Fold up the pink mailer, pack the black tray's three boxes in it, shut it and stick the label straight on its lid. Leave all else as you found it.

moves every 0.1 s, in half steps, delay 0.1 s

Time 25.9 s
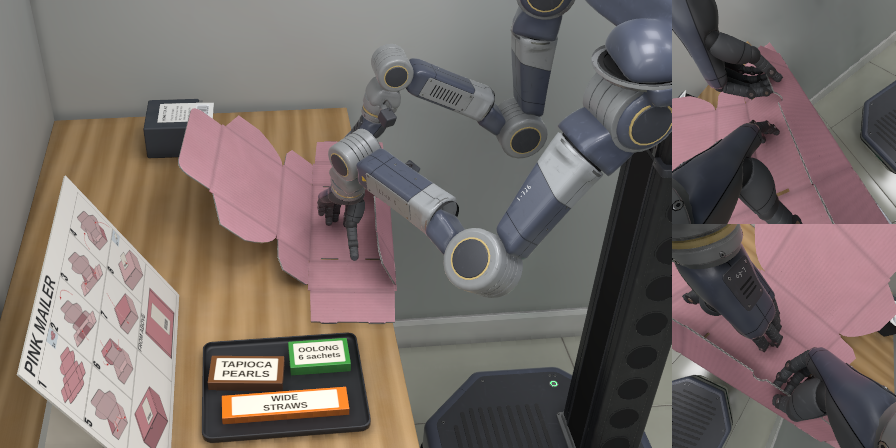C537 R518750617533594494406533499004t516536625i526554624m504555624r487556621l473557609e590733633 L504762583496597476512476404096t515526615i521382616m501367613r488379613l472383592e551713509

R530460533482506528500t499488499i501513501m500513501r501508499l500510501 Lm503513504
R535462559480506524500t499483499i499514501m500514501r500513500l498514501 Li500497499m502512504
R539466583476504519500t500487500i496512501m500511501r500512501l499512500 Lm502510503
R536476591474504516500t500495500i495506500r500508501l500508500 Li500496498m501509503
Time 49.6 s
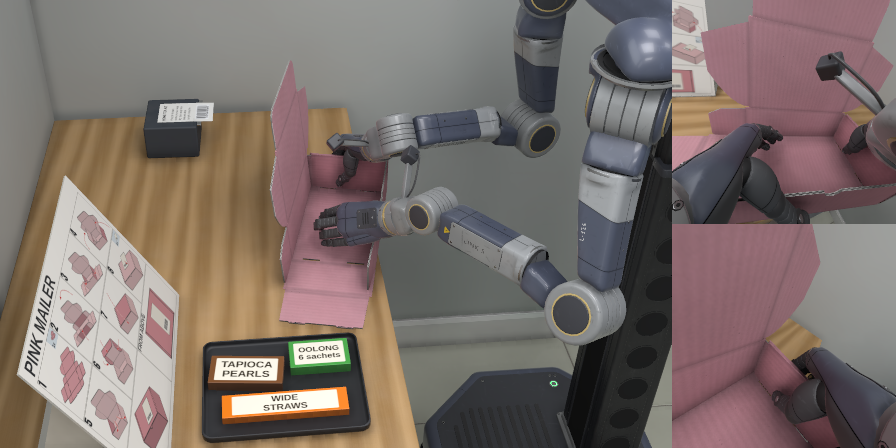C537 R501761633476597510470483594002t519540622i520561625m506554625r489549620l473555610e592732634 L507756591497570571600500504096t515512621i521393623m504389622r488393622l472395602e588726498

hold
hold
hold
hold
hold
hold
hold
hold
hold
hold
hold
hold
hold
hold
hold
Rt490520491m498487493
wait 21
L499502494
L501500458e496478451
L502498416
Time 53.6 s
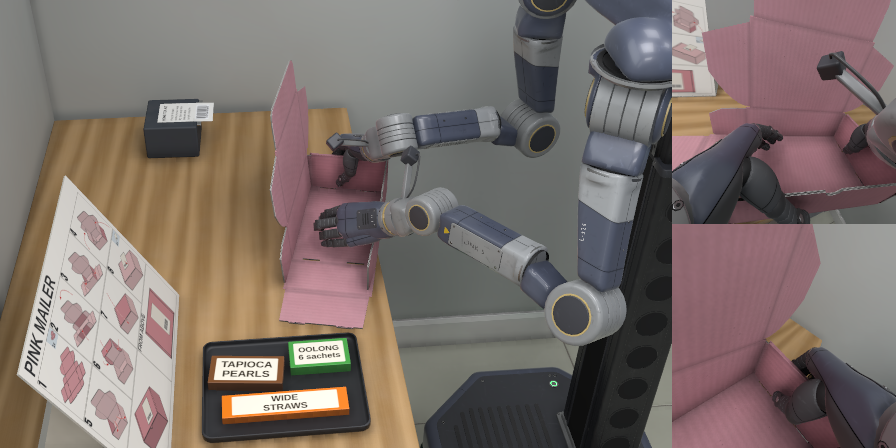C537 R501761633476597509470483594002t519540622i520560625m506554625r489549620l473555610e592732634 L507756588497571571600500504096t516512621i521393623m504389622r488393622l472395602e588724494

Rt490521490 L506498395t499499501i500501501m500501501r500501500l500501501
L512496394503502501500t499498501
L525490399507504501500t500497502i500503501m500502501
L539488404512506501500t500503500i500502501m500502502r500503500l500502501
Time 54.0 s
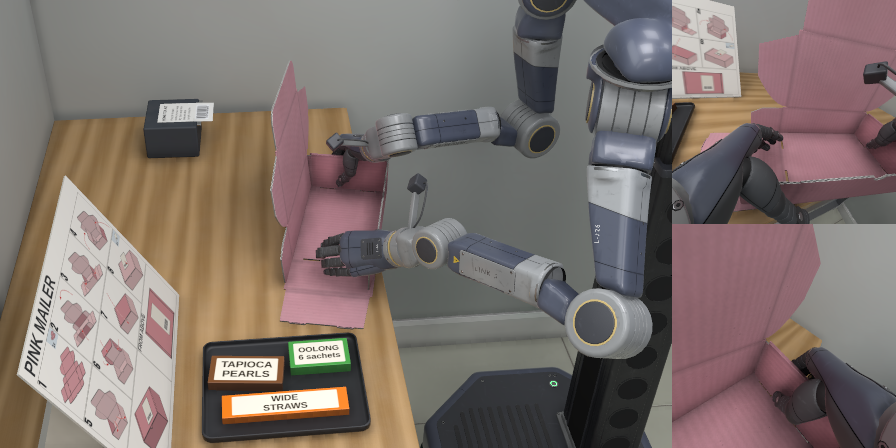C537 R501761632476597510470483594002t518540622i520561625m506554625r489549620l473555610e592732634 L511755562497568573600501503096t515510623i521395624m504390623r488395622l473397603e591708472

L549492408512508503500t500496502i500509502m500510503r500511500l500508504
L552496409512508503500t500493502m500511502r500512500l500510505
L553502411514508502500t500492502i500511501m500511501r500511500l500511504
L552508414512506503500t500490501i500511500m500512500r500512500l500511502e491408469
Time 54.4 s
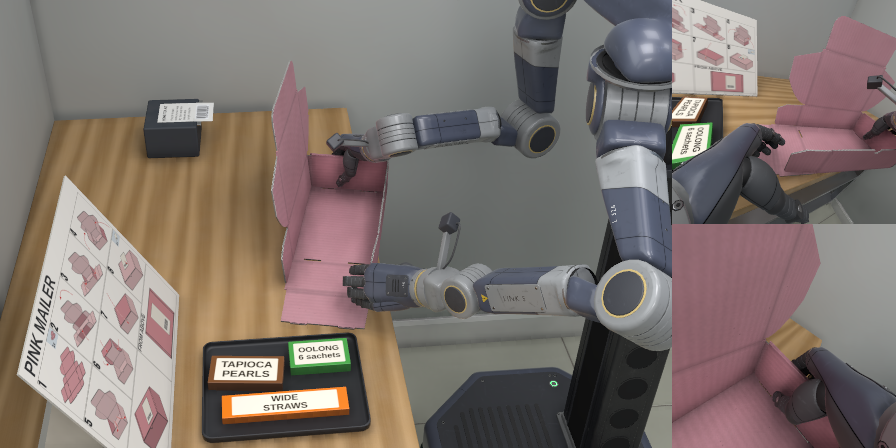C537 R501761632476597510470483594002t518540622i520561625m506554625r489549620l473555610e592732634 L521754544499561579600504498087t515505625i521405626m504402626r488407622l473409608e590681456

L551514423510506502500t500489500i500510500m500511500r500512500l500507501e526456484
L553518431510506502500t500490500i500509500m500511500r500505500l499505500e559496496
L541516454506506499500t500491500i500508500m500511500r500504500e557510501
L519508483504504498500t500492500i500503500m500505500e522506501
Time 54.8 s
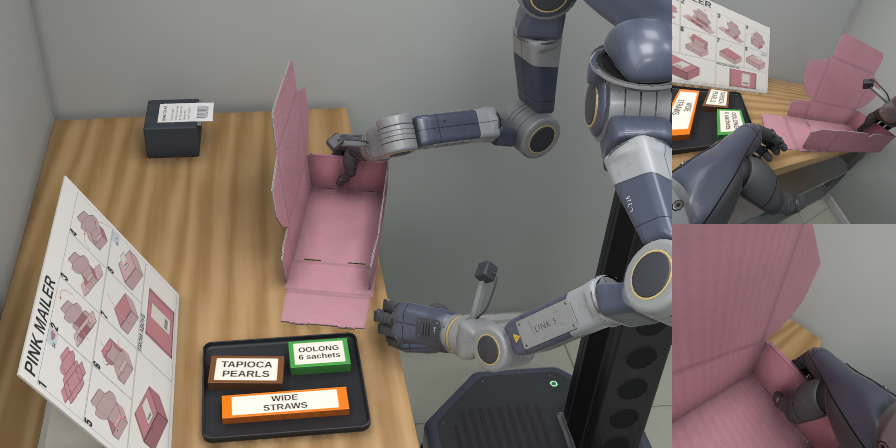C537 R501761632476597510470483594002t518540622i520561625m506554625r489549620l473555610e592732634 L532757529501556583600505495061t515493625i521417626m504416626r488417622l472418609e600676454

Lt500498500i500503500m500504500
Lt500498500
Lt500497499i500503499
Lt501483498i500509499m500505499
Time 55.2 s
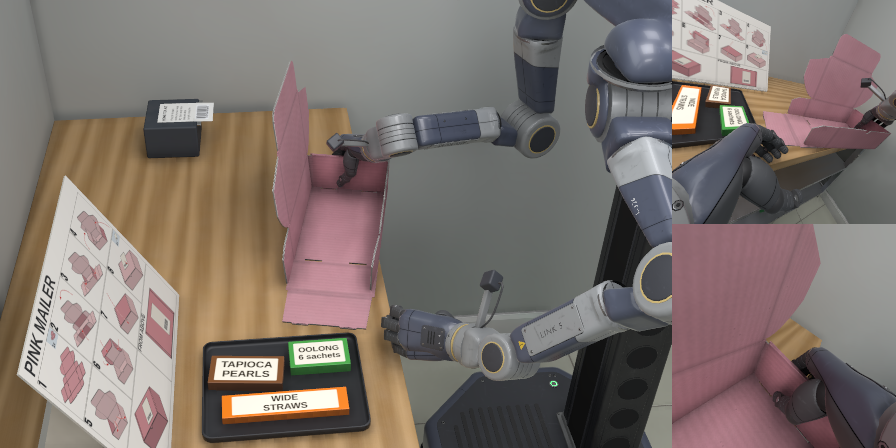C537 R501761632476597510470483594002t518540622i520560625m506554625r489549620l473555610e592732634 L532757529502555583600505494050t515486624i521422625m504420626r488419622l472418609e600677454

Lt500498500i500499500m500500499
Lm500499500
L502498504
Lt500503500
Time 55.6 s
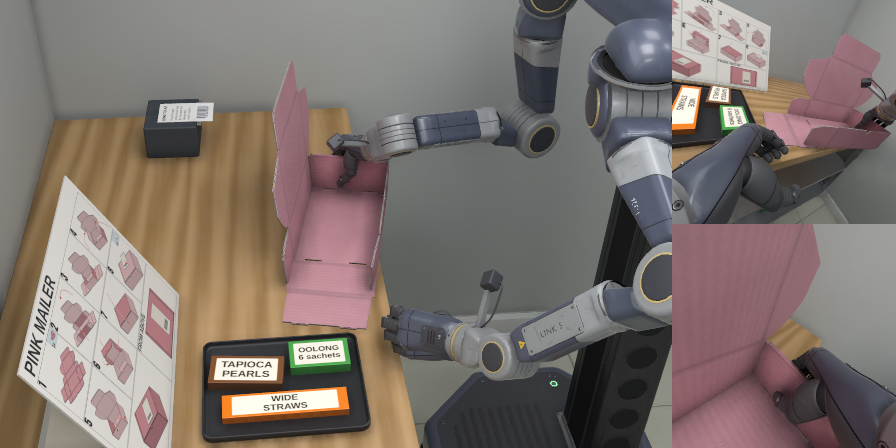C537 R501761632476597510470483594002t518540622i520560625m506554625r489549620l473555610e592732634 L532757529502555583600505494050t515485625i521420626m504420625r488419622l472418609e600677454

hold
hold
L481496506497498499500t500505500i500496500m500495500r500496500l500495500
L463494510495498498500t500513500i500487500m500487500r500487500l501490499
L457494512493500499500t500521500i500480500m500480500r500483499l501485496
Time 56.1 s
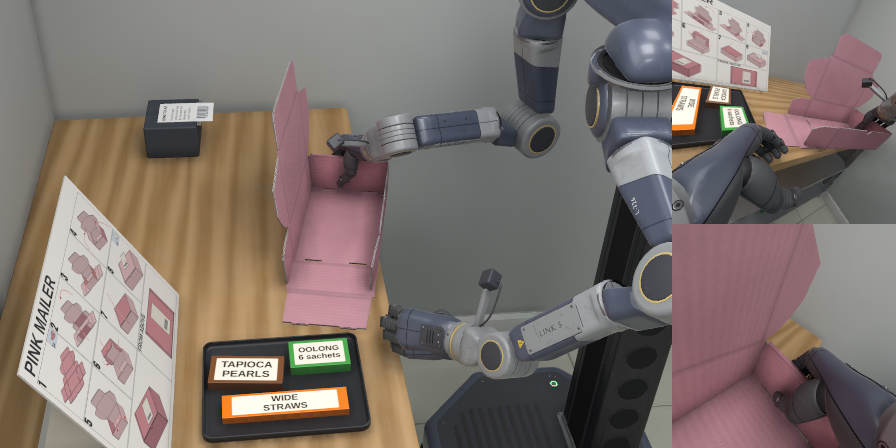C537 R501761632476597510470483594002t518540622i520560625m506554625r489549620l473555610e592732634 L529757530502556583600504495056t515489625i521417626m504417625r488417622l472414609e597677454

L459494511494498501500t500523497i500479497m500477498r500480499l500484493
L462494513494498501500t500522493i500479492m500479495r500478494l499479487
Rt491522490i501481492 L464494514493498499500t501522490i500477487m500477489r500473487l497476482
L465494515493498499500t499523485i500480486m500480486r500476485
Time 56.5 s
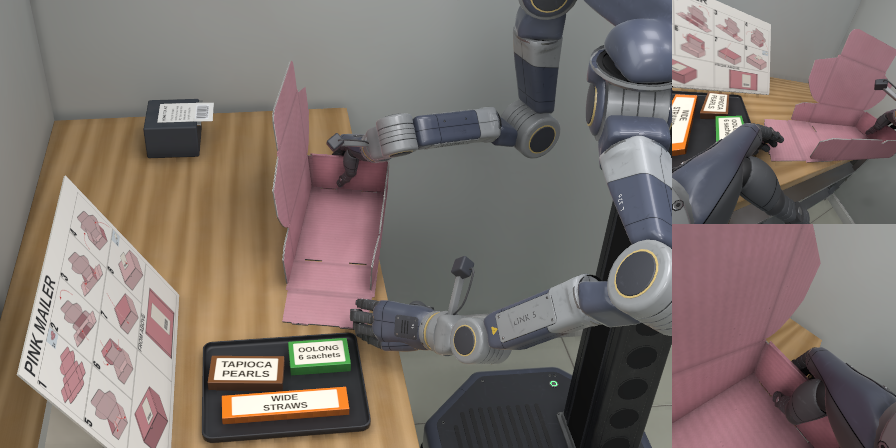C537 R501761632476597510470483594002t518540622i521561625m506554625r489549620l473555610e592732634 L519756532501561579600503496096t515521619i521385618m504385620r488385616l472388597e589676455

Ri499482493 L466496517493500499500i500486489m500487490
Ri498484494 L468498516495498498500t500508492i500492493m500492493r500494495
L470496516496498500500t500505495i500496497r500498498l499496495
Ri499483493m499486492 L472496517494498501500t500501498
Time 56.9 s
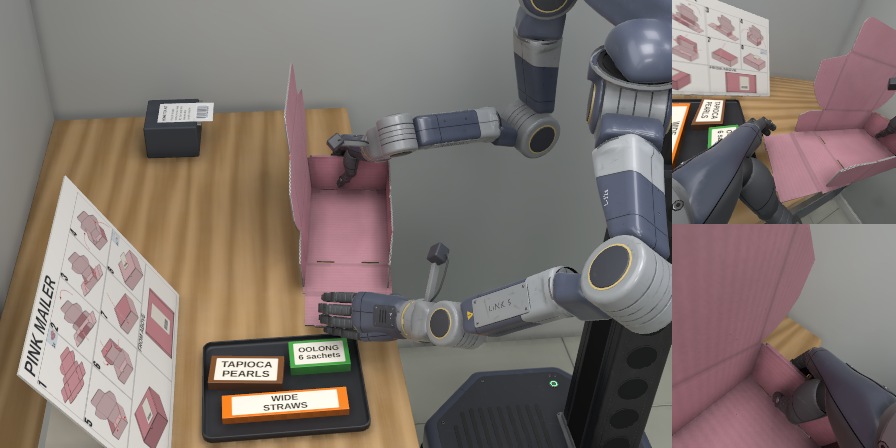C537 R501761632476597510470483594003t518539623i522560625m506554625r488550620l473555610e592732634 L512756535502563577600502496096t515536608i521371607m504371609r488370605l470379588e582676456

L472498517493498499500l499496495
Ri498484493m500488493r500498499 L475498518493500499500
Rm502491495 L477498517493500499500
L478498519493498499500
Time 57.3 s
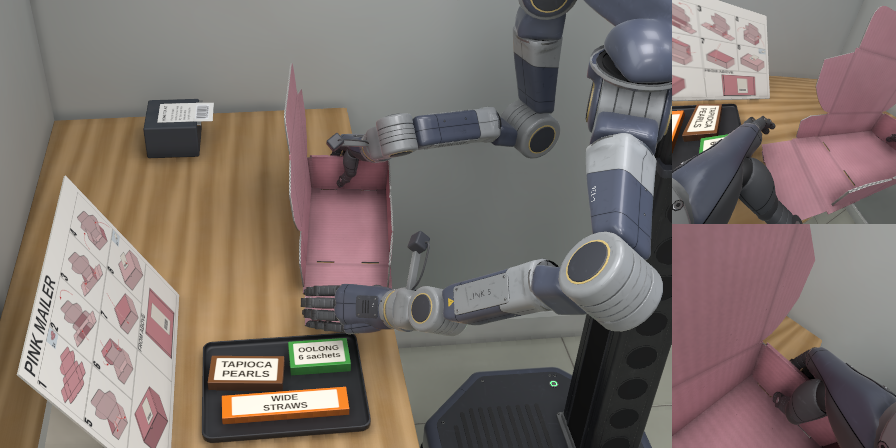C537 R501761632476597509470483594002t517539623i523560625m502553625r488550620l473555610e592732634 L505755539502568574600501497096t515536606i521370607m504370608r488369604l469376585e576676458

L480498520494498501500
L481498521
Ri498483493m502489494 L482500523497500499500
L485506526497502499500
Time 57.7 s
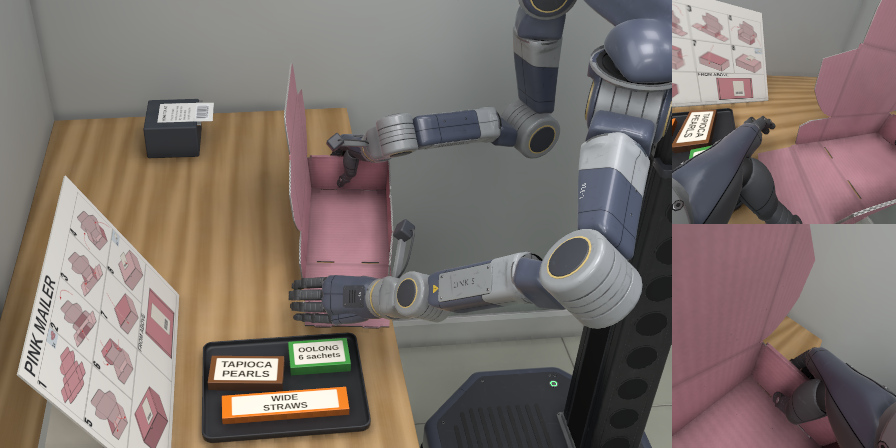C537 R501761632476597509470483594003t517540623i523560625m503554625r488550620l473555610e592732634 L500756543502570571600500497096t515536606i521370607m504370608r488369604l469376584e571677460

L487510530
L489512535500502500500
L493514534500502500500
L497508523
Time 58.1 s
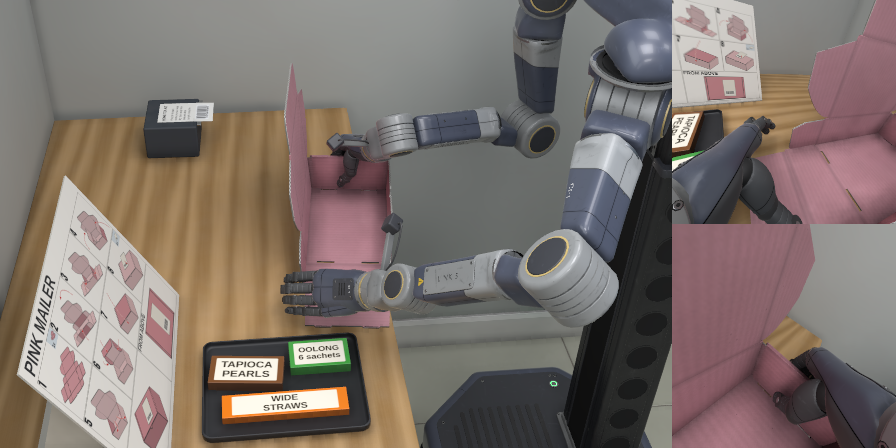C537 R501761632476597509470483594003t517540623i523560625m504554625r488550620l473555610e592732634 L498758549504570571600500495096t515536606i521370607m504370608r488369604l469376584e566681464

L500502511
L503504521498488501500
L500506535498478501500
L486502532
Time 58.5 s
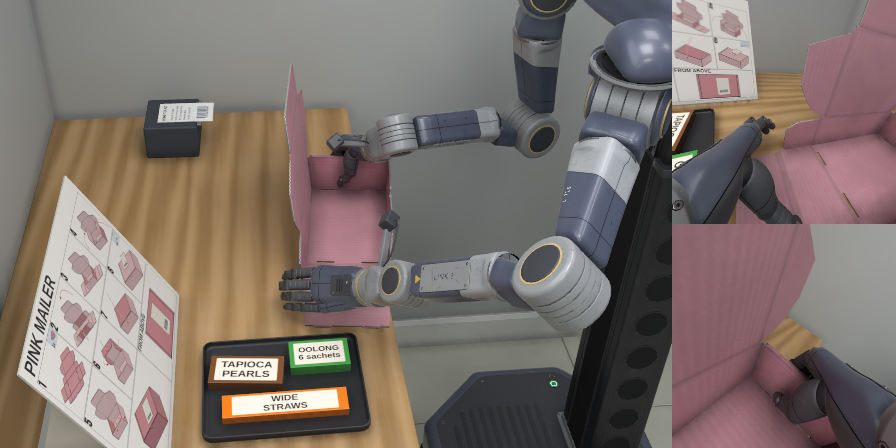C537 R501761632476597509470483594003t518540623i523560625m504554625r488550620l473555610e592732634 L497760555498570571600500504096t515536606i521370607m504370608r488369604l469376584e571692466

L474500520500500500500
Rr500497498 L481500521500516500500
L494498527501526502500
L500498520500518500500
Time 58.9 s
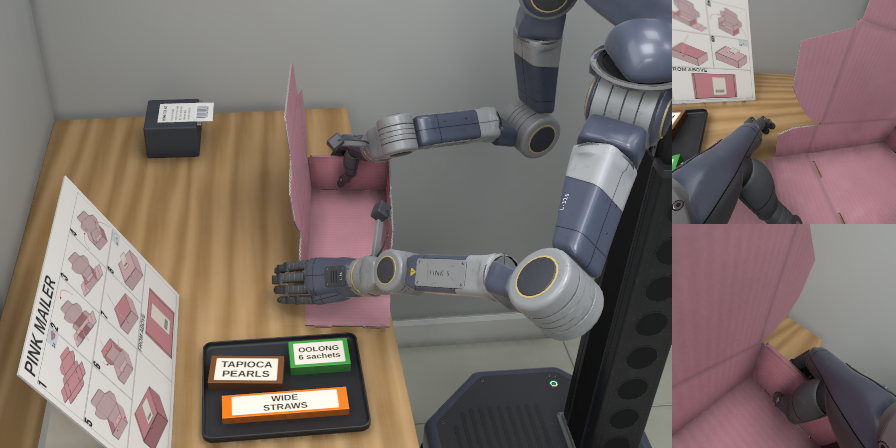C537 R501761632476597509470483594003t517540623i523560625m504554625r488549620l473555610e592732634 L494760559502570571600500496096t515536606i521370607m504370608r488369604l469376584e560686469

Ri498482492r501497498 L501498508500506500500
hold
hold
hold
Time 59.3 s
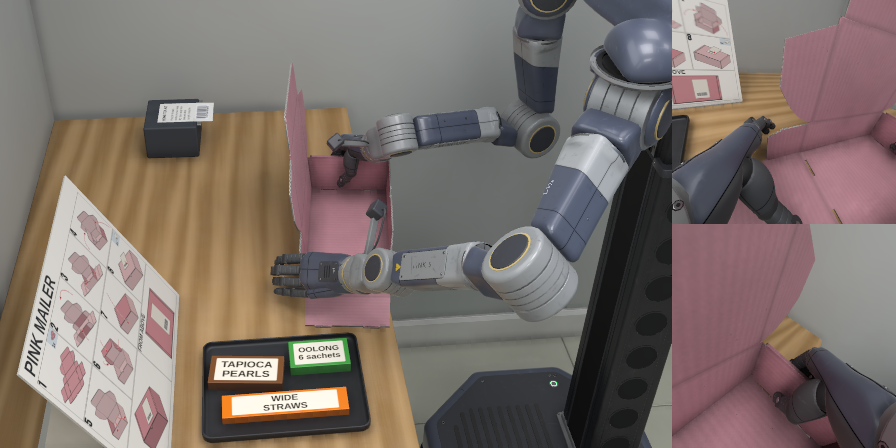C537 R501761632476597509470483594003t517540623i522560625m504554625r488549619l473555610e592732634 L494760560506570571600500491096t515536606i521370607m504370608r488369604l469376584e558685470

hold
L517502484500504500500
L535502469498508501500
L542502477
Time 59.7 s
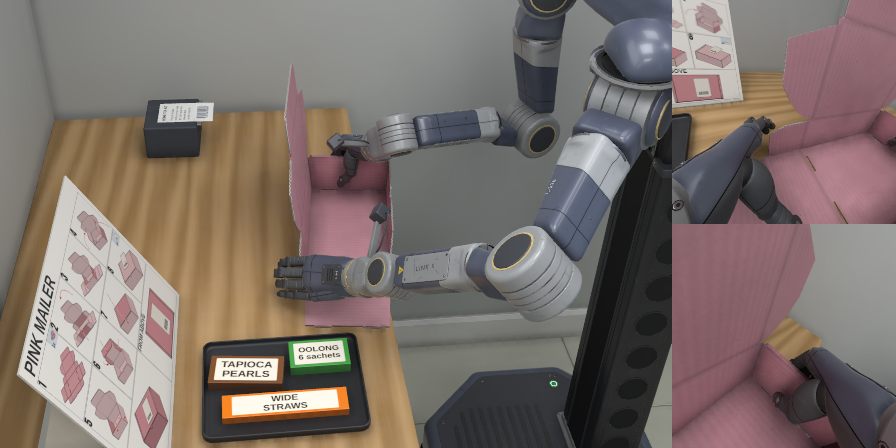C537 R501761632476597509470484594003t517539623i522560625m504554625r488549619l473555610e592732634 L497760557508571570599501488096t515536606i521370607m504370608r488369604l469376584e560682467

L543500494
L529500507501494497500
L513500514502488499500
L504500518500484500500
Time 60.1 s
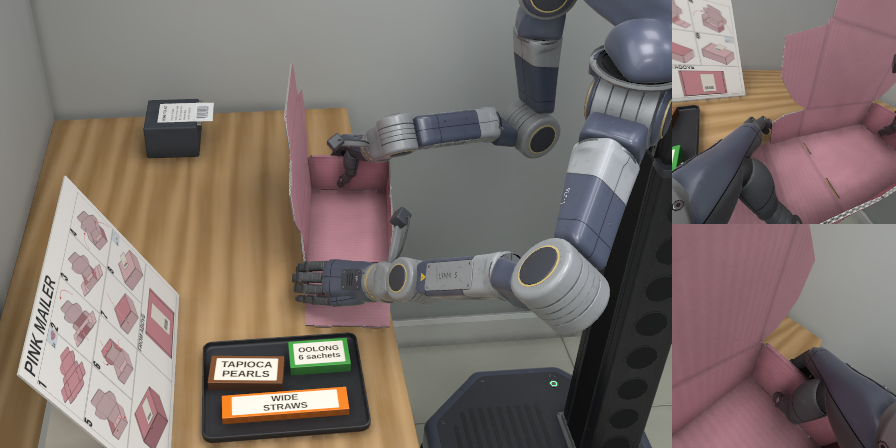C537 R501761632476597509470483594003t517539623i522560625m504554625r488549619l473555610e592732634 L503760557505570571600500493096t515536606i521370606m504370608r488369604l469376584e569688465

L500498520500482500500
L499498513i501501501
Lt502500500
L500500504
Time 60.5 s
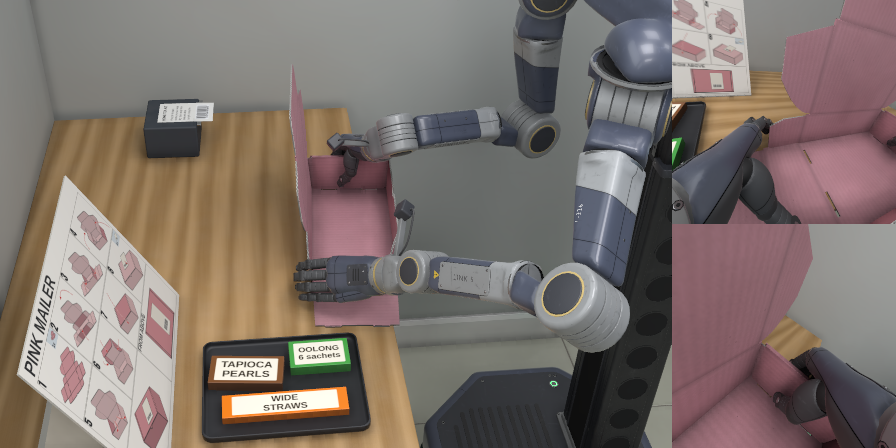C537 R501761632476597509470483594003t517540623i522560625m504554625r488550620l473555610e592732634 L503760559500570571600500500096t513536606i521371607m504370608r488369604l469376584e575695467

L502500504500498500500t503500500
hold
Lt503500500
L502498505t503497504i500503503m500503503r500503503l501502502
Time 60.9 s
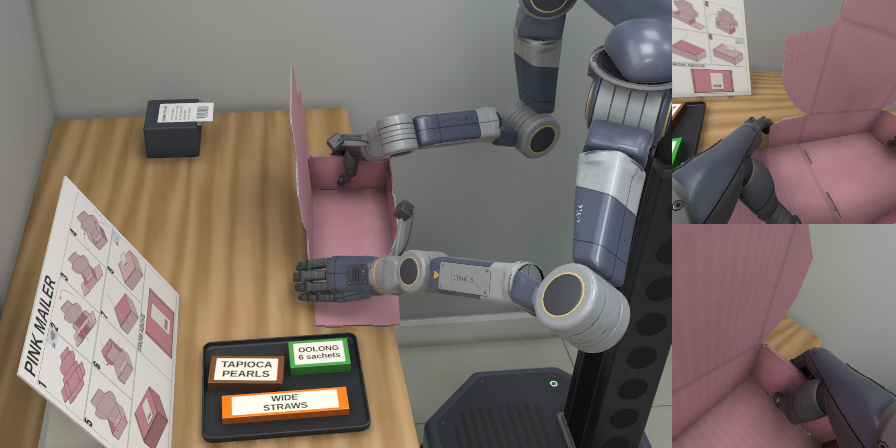C537 R501761632476597510470483594003t517540623i522560625m504554625r488550620l473555610e592732634 L503760559499570571600500501096t514537606i521371607m504370608r488369605l470376585e575696467

L511496510500494500500t502496504i500502502m500501501
L517492514500490500500t501489508i500506504m500503502r500506505l501503504
R504508500499498498500t493521490m501487493r501494497 L517490514500492500500t502478512i499512506m500507503
L516492511500494500500t502477512i499512506m500508503r500504503l500501501
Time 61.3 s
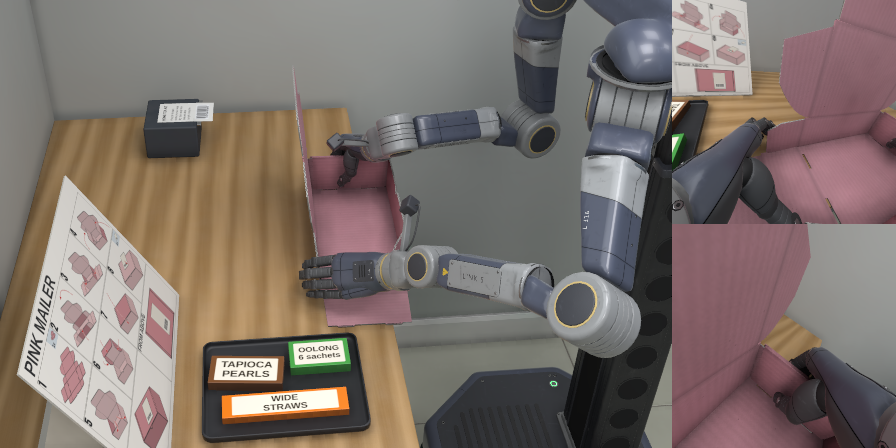C537 R501761632476597509469483594003t517540623i523560625m504555625r488551620l473555610e592732634 L506759561496570571600500506096t513521616i521381614m504376612r488375610l471380589e581701468

R504508500500498500500 L513494510t502488506i500505502m500503501
L513494510500498500500t501499501i500501501m500501501r500503502l501502502
R503508501499498498500 L513496510498498501500i501501501m500500501r500503502
L513496510500496500500t501501500i501503502m500501502r500503502l500502502
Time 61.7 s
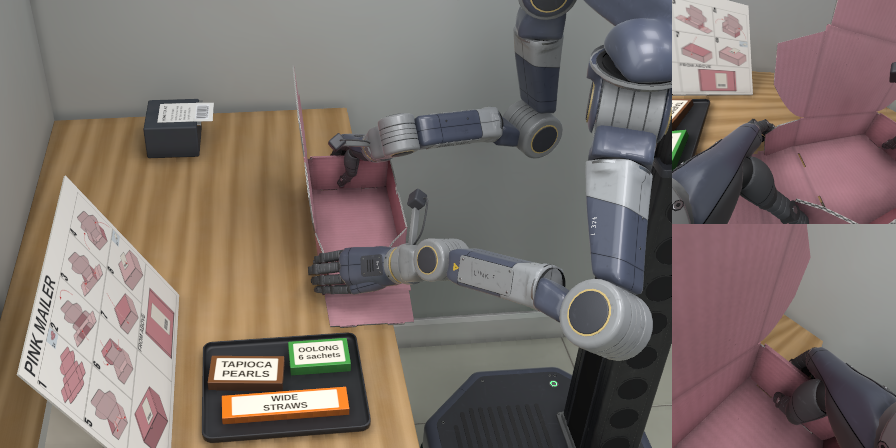C537 R501761632476597509468483593003t517540622i523560625m503555625r488551620l473555610e593732634 L508758563494570571600500508096t514516619i520383615m504379613r488379612l472382591e586704470

R504508500499498498500 L511496510t501497501i501505503m500503503r500503503l500503503
L509496511t501494502i500505503m500505503r500504503l500504504
L507496512498498501500t501492503i500505503m500505503l500504503
R503508501499498498500 L508496514t502491503i500506504m500505503r500503502l500503503
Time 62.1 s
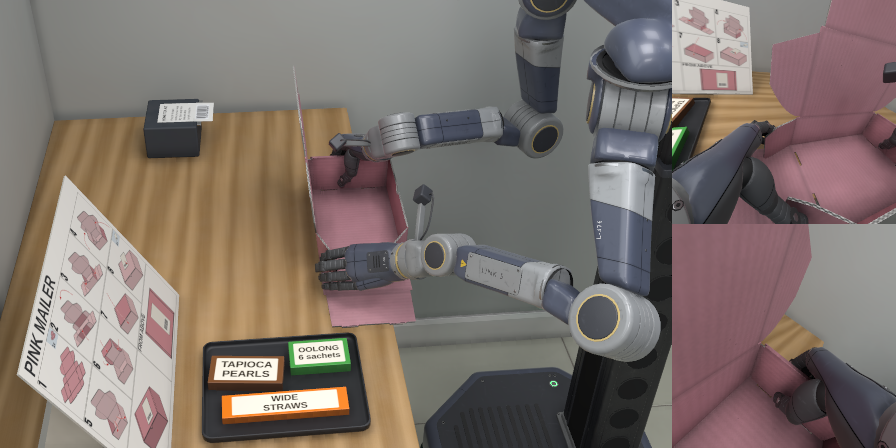C537 R501761632476597509467483593003t517540622i523560625m503555625r488551620l473555610e593732634 L510757565493570571600501510096t513511621i520387618m504384617r488383615l472387596e589707472

L510498517500498500500t502491502i501507503m500504502r500503502l500502502
L507498521t502491501i501508503m500504502r499503502l500502502
L504498533t502492501i501509503m500504502r499503502l500503502e490516517
L499498548i501508503m500504502r500503502l500503502e482524530
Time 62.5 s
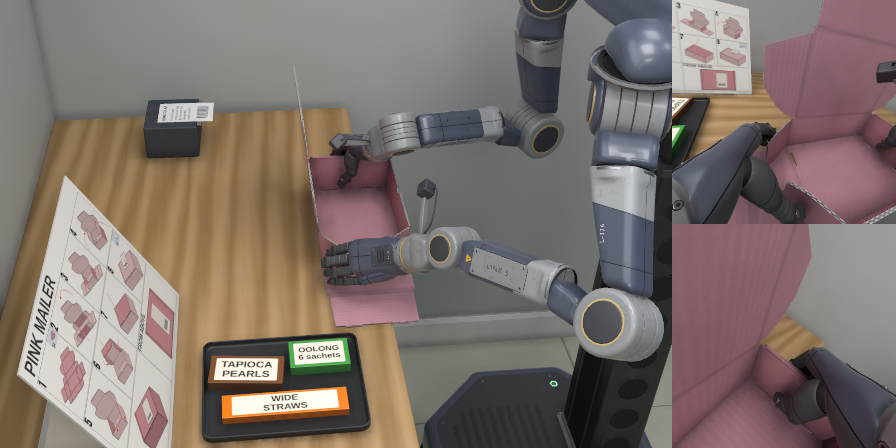C537 R501761632476597509466483593003t517540622i523560625m503555625r488551620l473555610e593732634 L511757568492570571599500511096t513501623i520393621m504388619r487386618l472389598e590711475

L497498571t502499501i501502502m500501502r500503502l500503502
R504508500 L496498589m500500501r500503502
R504508498500498500500 L495500596t503493503i502507505m500508505r500508503l500506504
L493500584t502491503i501508504r500504502l500504503
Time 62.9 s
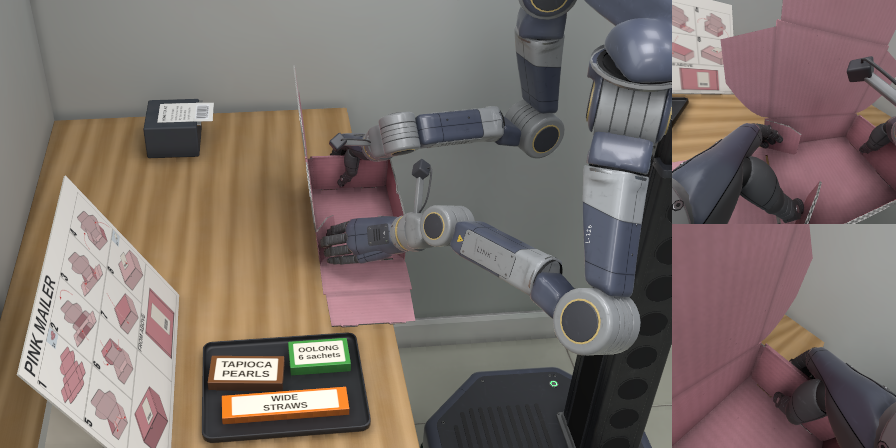C537 R501761633476597509466483593003t517540622i523560625m503554625r488550620l473555610e594732634 L509756585492570571599500510088t514497625i520396624m504393623r487391621l472393601e587721489

L498502549t502491502i500509503m500506503r500502501
R504508498499500498500 L501502506t501491502i500508502m500505502
L504496455t501501501i500501501m500501501
L510494415t500509500i500496500m500498500
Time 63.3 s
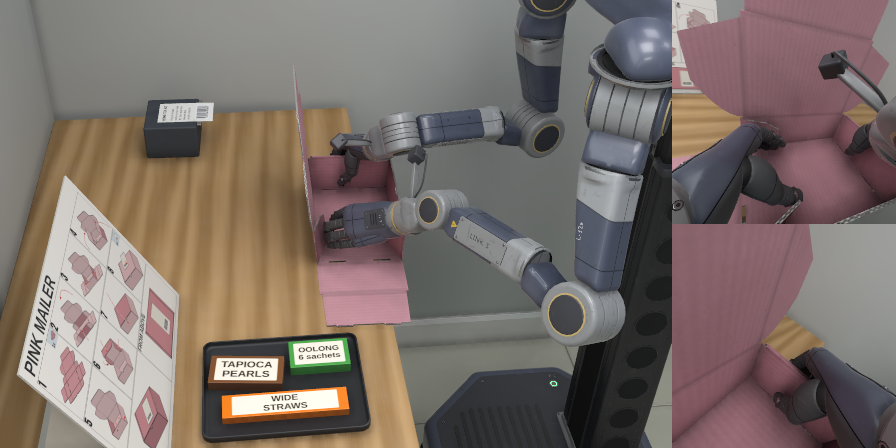C537 R501761633476597509466483593003t517539622i522560625m503554625r488550620l473555610e594732634 L509756588492570571599501510069t515487628i521406628m504401627r487393622l472396602e587722491

L514496398t500514498i500494498m500496499
L517496396t500502499i500502499m500505499r500513500l500509505
Rt494521491i498481492r501494496 L531492401505504502500t500485500i500511501m500509500
L545488408512508503500t501473499i500515502m500511500
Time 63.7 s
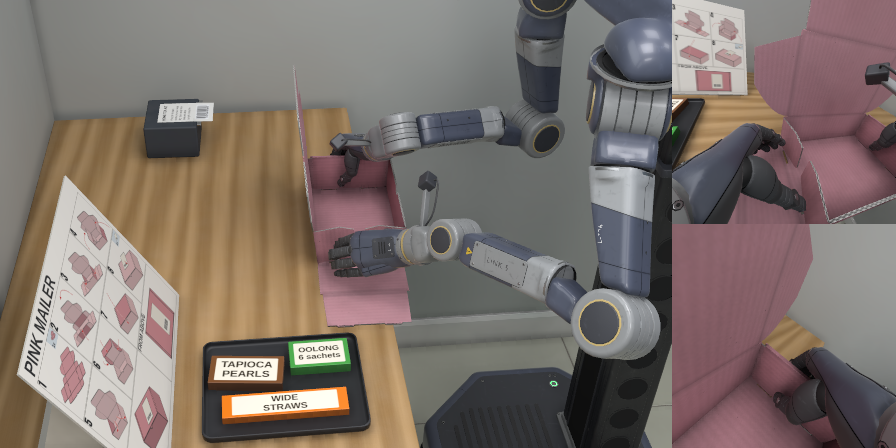C537 R501761633476597509466483593003t517539623i523560625m503554625r489550620l473555610e594732634 L514755565492569572600501510070t515491627i521408627m504404626r487404622l472403606e594708472

L554492410514508502500t500513497i500497499m500502500r500501500l501500500
L557496411512508503500t500514498i500500498m500507500r500508500l501506502
Rt494522490r500495497 L559502415512508503500t499509498m500512500r500512500l500509502
L559510417512506503500i500507499r500512500l500509502
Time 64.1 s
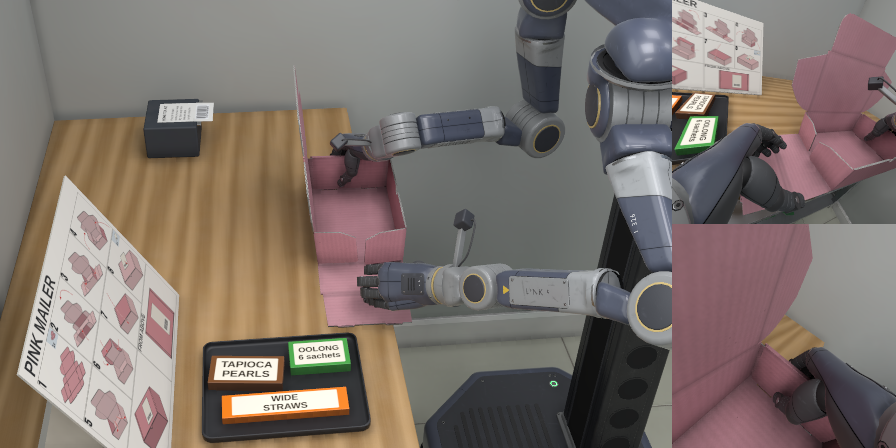C537 R501761633475597509466483593003t517539623i523560625m503554625r489550619l473555610e594732634 L526754545494561579600504504066t515494625i521412626m504414626r487413622l473410609e605688459

L561518421512506503500t500493499i500503499m500505499r500505500l500507501e541448484
L558520428510506502500t500498500i500504500m500502500r500503500e552474499
L535512460t500497500i500504500m500501500l500503500e535494504
Lt500492499i500505500m500503499r500501500e507500501
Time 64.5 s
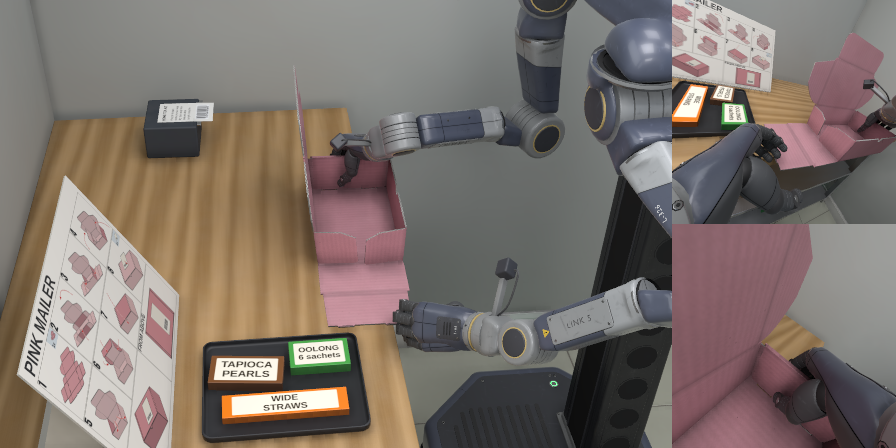C537 R501761632475597509466483593003t517539623i523560625m503554625r488550619l473555610e594732634 L538757531496555583600505502053t515488625i520419625m504420626r488420622l473418609e615681458

R503508501 L499500503500502500500t500501500i501501500m500500499l500499500
Lt500500499i501501500m500499500l499500500
Lt500502500
R501500502500500500500 Ll500501500
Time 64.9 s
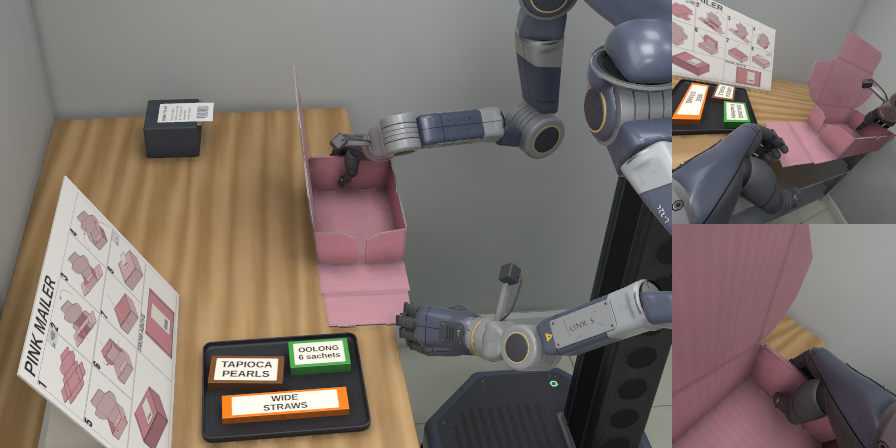C537 R501761632476597509466483593003t517539623i523560625m503554625r488550619l473555610e594733634 L537757531496555583600505501052t515487624i521420625m504420625r488420622l472418609e614681458

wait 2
L503498501
hold
R503502503 L503500501
R506506504 L504500500
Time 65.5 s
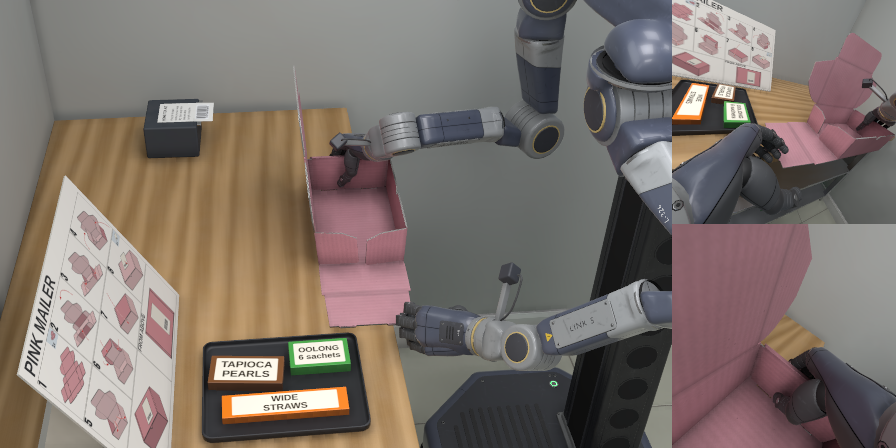C537 R501761632475597508466483593003t517539623i523559625m503554625r488550619l473555610e594733634 L537757531496555583600505501052t515487624i521420625m504420625r488420622l473418609e614681458

R507510506501500497500 L507500501
L505500502
Ri496481491
hold
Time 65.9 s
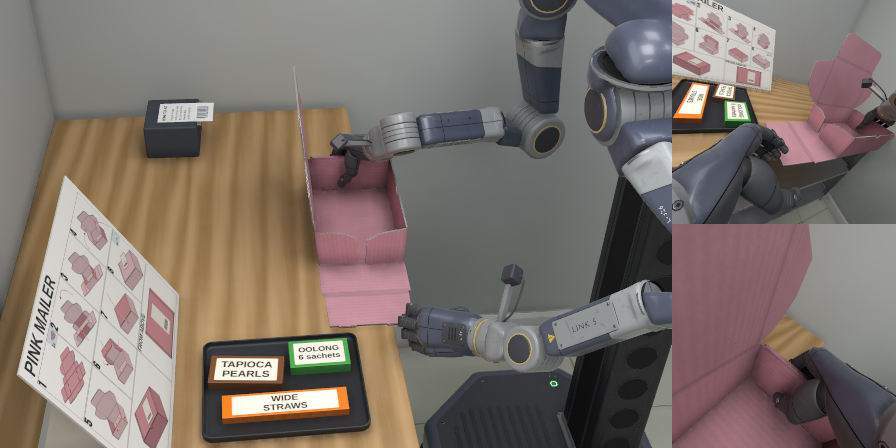C537 R501761632476597509466483592002t517539623i520559624m503554625r488550619l473555610e594733634 L538757530496555583600505501052t515487624i521420625m504420625r488420622l473418609e615681458

hold
R506510504499500498500 L502530490509502500500e501532513
Ri502483493 L503562481520504500500e491562524
L501576487522504499500e477572528
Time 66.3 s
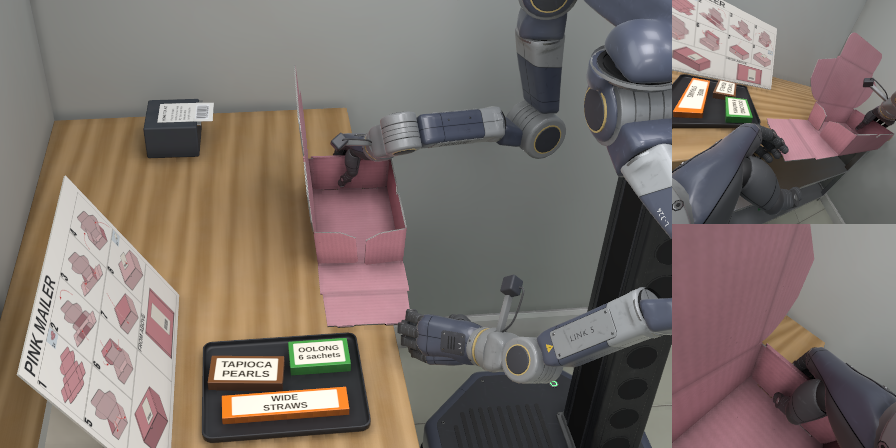C537 R501761633476597508465483592002t517539623i518559624m503554625r488550619l473555610e594732634 L538766528498547588600505500052t515487624i521420625m504420625r488420622l473418609e614688460

R504510505 L498570505520502500500
L493542538511500500500
L484510562502502499500
L483464545494512507500m499495500
